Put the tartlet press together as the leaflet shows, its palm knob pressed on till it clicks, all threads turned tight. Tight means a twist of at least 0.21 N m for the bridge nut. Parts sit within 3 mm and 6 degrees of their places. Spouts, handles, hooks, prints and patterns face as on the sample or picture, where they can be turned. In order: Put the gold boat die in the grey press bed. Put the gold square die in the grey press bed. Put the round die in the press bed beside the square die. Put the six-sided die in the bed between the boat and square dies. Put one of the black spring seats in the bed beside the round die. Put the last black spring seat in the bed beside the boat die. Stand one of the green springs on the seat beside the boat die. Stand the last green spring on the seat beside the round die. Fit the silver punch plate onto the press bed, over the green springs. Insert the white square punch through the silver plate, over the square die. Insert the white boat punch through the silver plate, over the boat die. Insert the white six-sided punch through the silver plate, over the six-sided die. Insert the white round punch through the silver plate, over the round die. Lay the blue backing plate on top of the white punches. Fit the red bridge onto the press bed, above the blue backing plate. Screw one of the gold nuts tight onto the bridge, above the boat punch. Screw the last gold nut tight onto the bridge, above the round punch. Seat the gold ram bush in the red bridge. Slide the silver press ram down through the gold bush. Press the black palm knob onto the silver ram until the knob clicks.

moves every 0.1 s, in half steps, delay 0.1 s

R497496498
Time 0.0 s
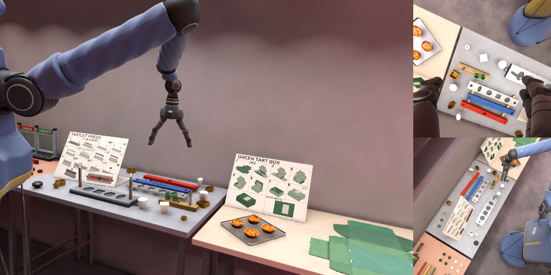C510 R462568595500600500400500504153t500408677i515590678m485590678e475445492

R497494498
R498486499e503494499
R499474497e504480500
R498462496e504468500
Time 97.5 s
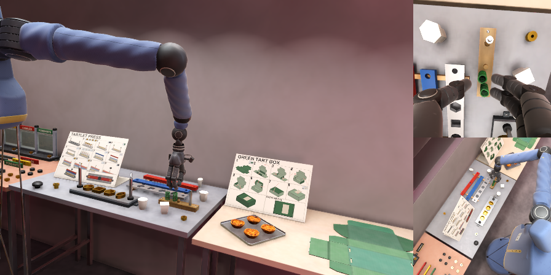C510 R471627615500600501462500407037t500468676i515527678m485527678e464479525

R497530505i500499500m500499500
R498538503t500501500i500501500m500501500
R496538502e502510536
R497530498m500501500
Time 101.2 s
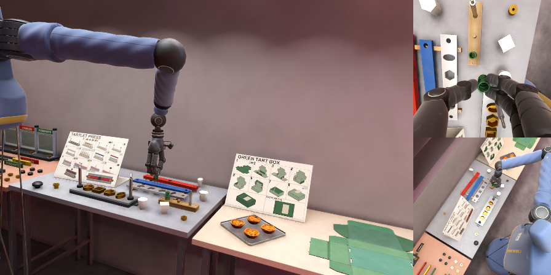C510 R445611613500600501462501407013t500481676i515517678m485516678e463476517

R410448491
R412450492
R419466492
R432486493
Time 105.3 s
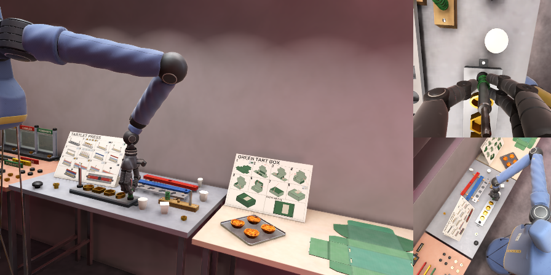C510 R415636610503600499462500407014t500481677i515517678m485516678e464485541

Rt500502499i500498499m500498499
Rt500499500i500501500m500501500
R497494498t500498500i500502500m500502500
R498474499t500497500i500504500m500503500
R498450499t500496500i500505500m500505500
R498428499t500492500i500508500m500509500
R497414501t500494500m500508500
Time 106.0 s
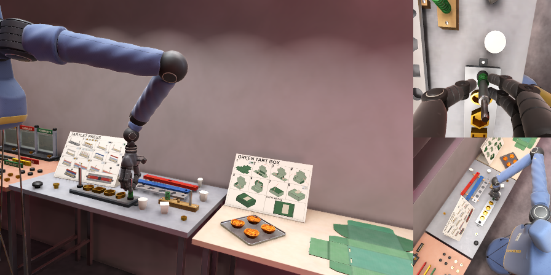C510 R415630610503600499462500407021t500477677i515521678m485519678e464483538

R496412500
R500412500498500499500
R517424503
R536442505
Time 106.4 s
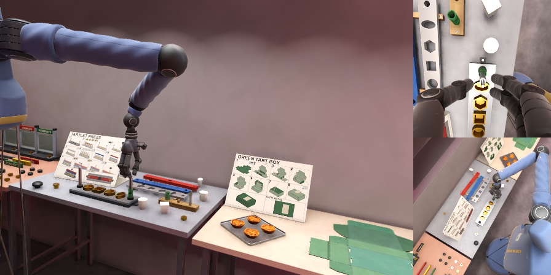C510 R415612610503600499462500407034t500471677i515527678m485527678e464479530

R565480508499500502500
R586518511501500503500
R598536511
R597538513502500501500
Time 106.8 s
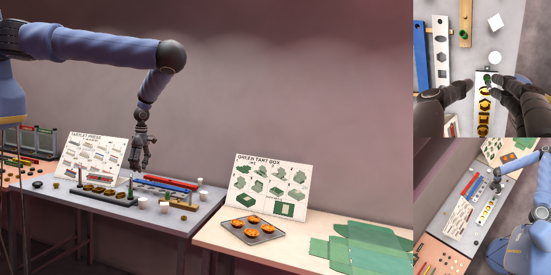C510 R425606612502600499462499407034t500471677i515527678m485527678e464477523

R596536514
R595536512503500499500
R586538511
R572542507503500499500e503504518
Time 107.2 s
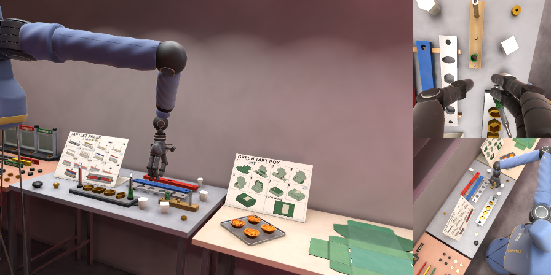C510 R450616615500600499462499407034t500471677i515527678m485527678e464478522

R544540505e502502520
R515534502
R498520499
hold
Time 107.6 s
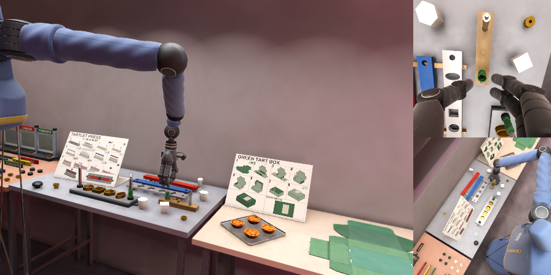C510 R461626616499600500462500407034t500471677i515527678m485527678e464479527

hold
hold
R496514502
R497532505
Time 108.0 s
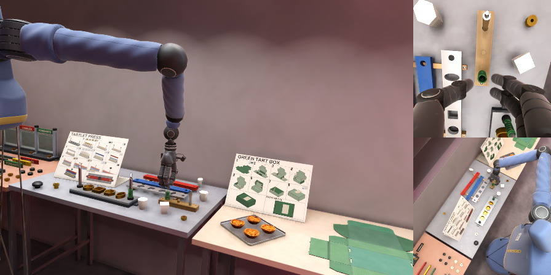C510 R461627616500600500462500407034t500471677i515527678m485527678e464479527

R498540503
R497538501
R497528498
R497516498
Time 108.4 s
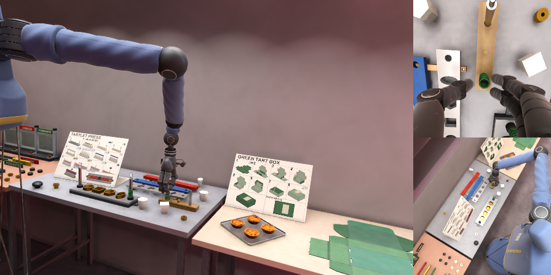C510 R461635618500600500462500407034t500471677i515527678m485527678e464481532

R498506496
hold
hold
hold
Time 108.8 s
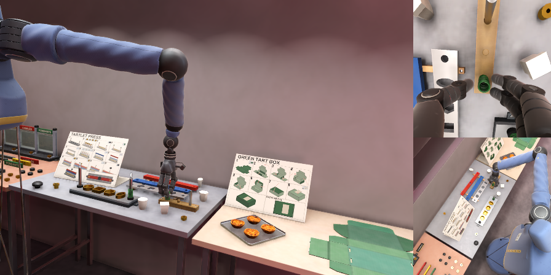C510 R461638617500600500462500407034t500471677i515527678m485527678e464482533

Rt500505500i500495500m500495500
hold
Rt500505500i500495500
Rt500505500i500495500m500495500
Rt500505500i500495500m500495500
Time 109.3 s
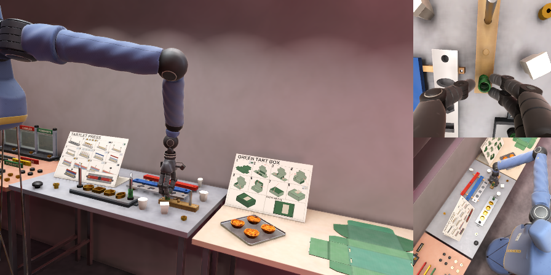C510 R461638617500600500462500407025t500476677i515523678m485523678e464482533

Rt500505500i500495500
Rt500505500i500495500m500495500
Rt500501500i500499500m500499500
Rt500504498i500498499m500498499
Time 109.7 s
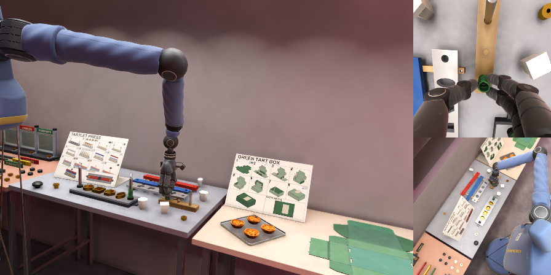C510 R461638617500600500462500407016t500480677i515518678m485519678e464482533

Rt500507497i500495498m500495498
Rt500510496i500492497m500493497
hold
Rm500492497
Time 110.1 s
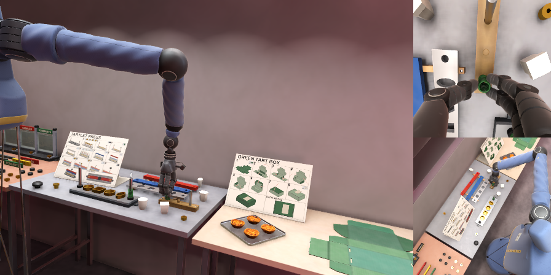C510 R461638617500600500462500407014t500482676i515518678m485518678e464482533

Rm500493498
hold
hold
R498476499
R497454498
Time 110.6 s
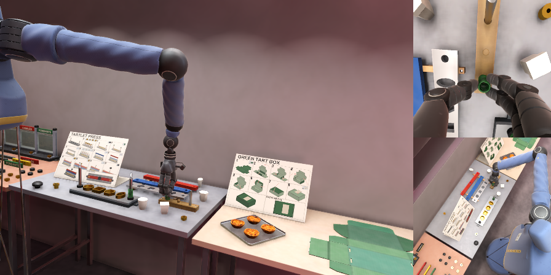C510 R461638617500600500462500407014t500482676i515518678m485518678e464482533

R497434498
R490420501
R464420507
R433430512
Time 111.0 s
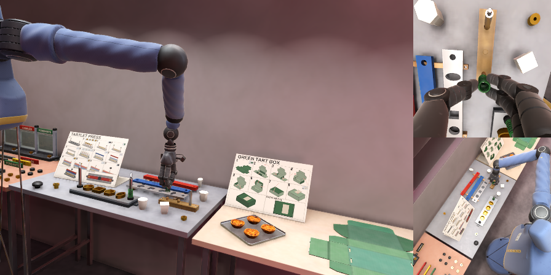C510 R461628618500600501462501407014t500482676i515518678m485518678e464479526

R408448518
R397466521e503498530
R393476521e503500543
R393476521e502498548
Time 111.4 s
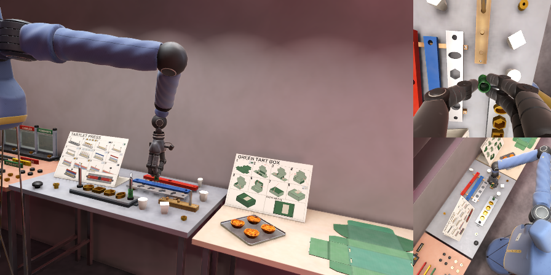C510 R443614621501600501462501407014t500482676i515518678m485518678e464478528

R394476519
R392478518
R391478520
R393476521e497504568
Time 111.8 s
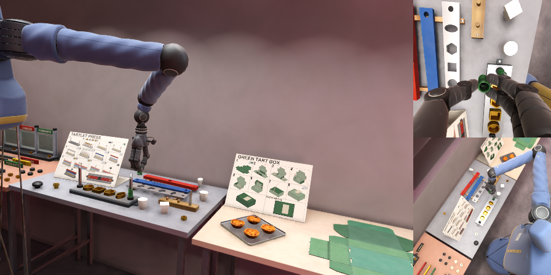C510 R419609626501600501462501407014t500482676i515518678m485518678e464478539

R393476521e495498576
R394476519
R394476519
R394478519
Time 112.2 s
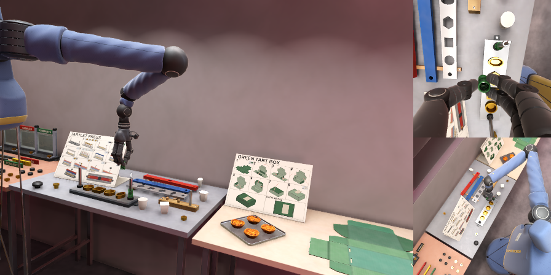C510 R396605631501600501462501407014t500482676i515518678m485518678e463478558

R394478519e475502599
R393476521e470498603
R393476521e463496606
R391476520e453478616
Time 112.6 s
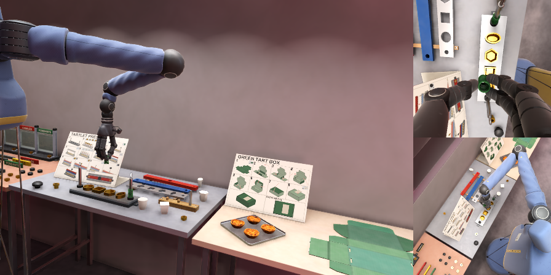C510 R376601634500600500462501407014t500482676i515518678m485518678e457479581

R394476519e449470614
R395478517e444478608
R402490517e437474607
R417504514e440480590
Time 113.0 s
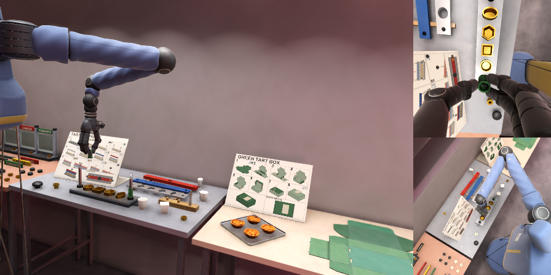C510 R350596640500600500462500407014t500482676i515518678m485518678e444474609

R451518508
R483528502
R499520497
hold
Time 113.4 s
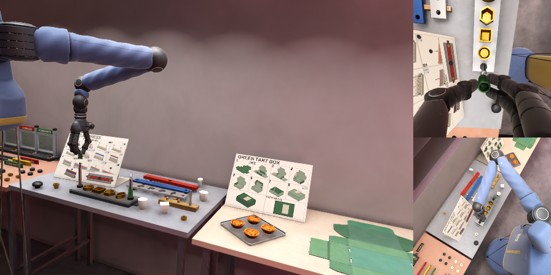C510 R338600642500600500462500407014t500482676i515518678m485518678e435473623

hold
hold
R496498500
hold
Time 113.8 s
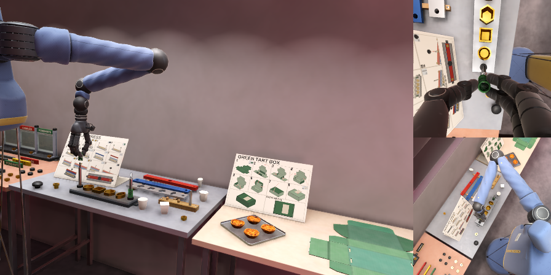C510 R338601642500600500462500407014t500482676i515518678m485518678e435474623

hold
R498498496
R498498496
hold
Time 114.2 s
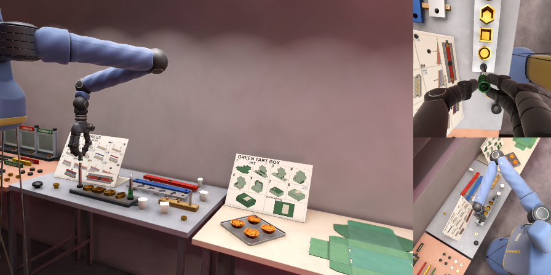C510 R338601642500600500462500407014t500482676i515518678m485518678e435474622

hold
R497502498497500498500
R496510495492500498500
R496518495492500498500
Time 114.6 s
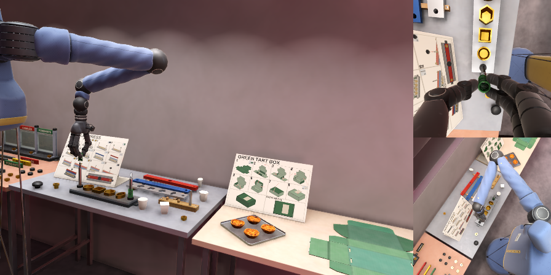C510 R338601642500600499462499407014t500482676i515518678m485518678e434475623

R498522499
R498522499
R498522496
R497518498
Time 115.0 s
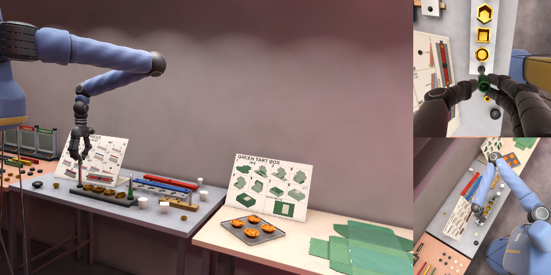C510 R338606641501600495462496408014t500482676i515518678m485518678e433478625

R497512498
R497508498
R498506499
R498506499
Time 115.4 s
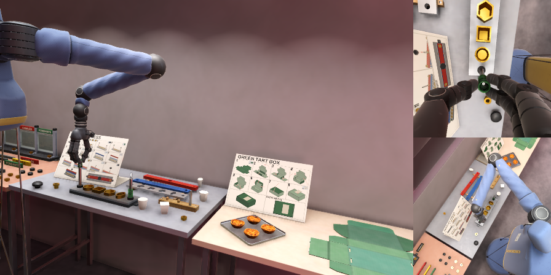C510 R338610641501600495462496408014t500482676i515518678m485518678e432481625

R497506498
hold
R498498499
R498498499
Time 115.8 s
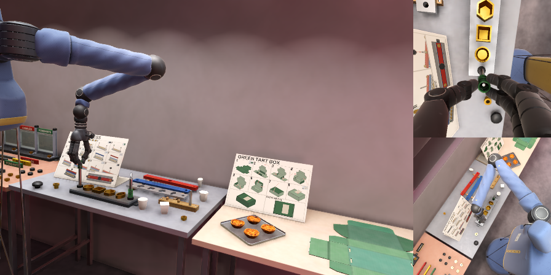C510 R338612641501600496462496408014t500482676i515518678m485518678e432482625

hold
R498500499
R498516499
R497534498e502522497
R497544498e499530497
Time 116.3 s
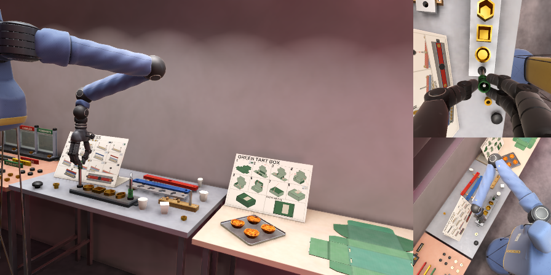C510 R338612641501600496462496408014t500482676i515518678m485518678e432483625

R497548498e500534496
R499550497e501534494
R498548496e501532494
R498544499e499530495
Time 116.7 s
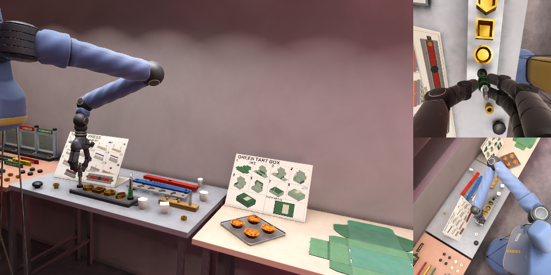C510 R338625641501600495462496408014t500482676i515518678m485518678e431490626

R497540498e501528494
R497528498e501520494
R499518497
R498506499
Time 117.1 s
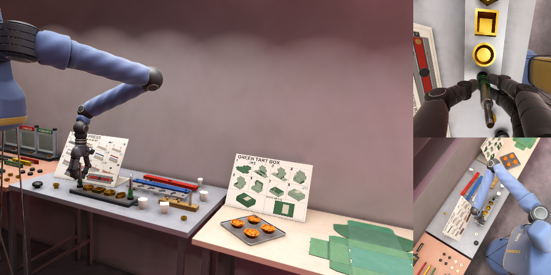C510 R338633641501600495462496408014t500482676i515518678m485518678e429496626

hold
hold
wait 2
R498498499t500506498i500494498m500494498
Rt500502499i500498499m500498499
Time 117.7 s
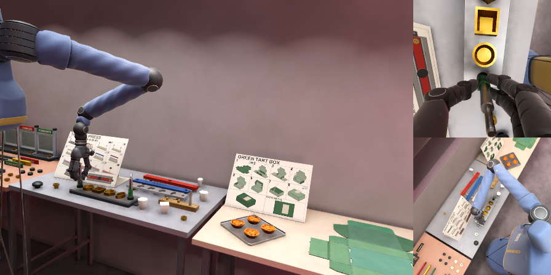C510 R338635641501600496462496408014t500482676i515517678m485518678e429497626

Rt500499500i500501500m500501500
R497494498t500498500i500502500m500502500
R497474498t500497500i500504500m500504500
R497452498t500496500i500504500m500504500
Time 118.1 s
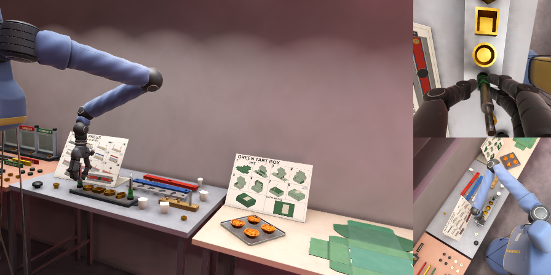C510 R338634641501600496462496408018t500480677i515519678m485519678e429497626

R498430499t500488500i500512500m500512500
R498418499t500481500i500519500m500519500e516446493
R498412499t500479500i500520500m500520500e513442494
R501414498e516444489
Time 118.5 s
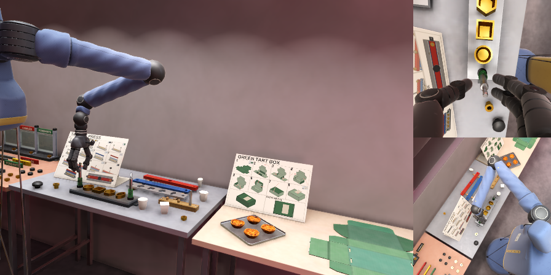C510 R338619641501600496462497407046t500465677i515533678m485534678e432488625

R514424499e526448476
R534438501i500503500e536454458
R565474503500500500500e549472432
R588508505
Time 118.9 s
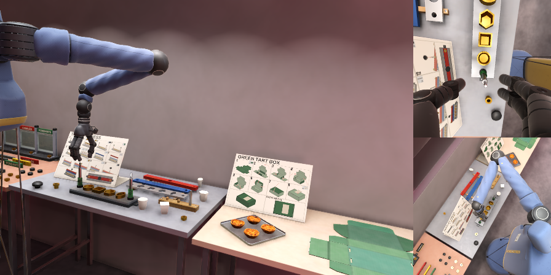C510 R344604642501600496462497407066t500455677i515543678m485543678e436476620

R599526505
R599526505
R598524507503502499500e545504411
R595524507e541504415
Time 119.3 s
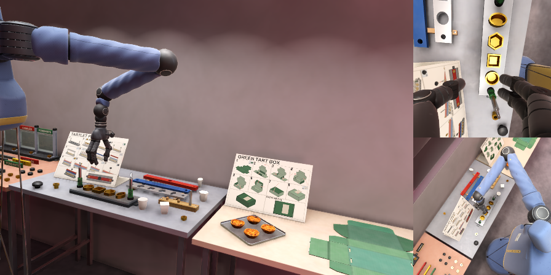C510 R364609643500600496462496407067t500455677i515544678m485543678e448476602

R596524505503500499500e534506418
R598524507e531502423
R599524505503500499500e525502429
R599524505
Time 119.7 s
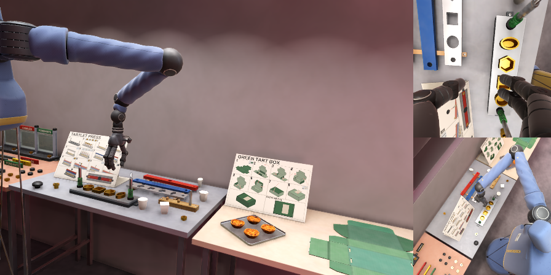C510 R389616645500600497462498408067t500455677i515544678m485543678e456477585

R598522507
R596524505503500499500
R596524505
R599522505e509502466
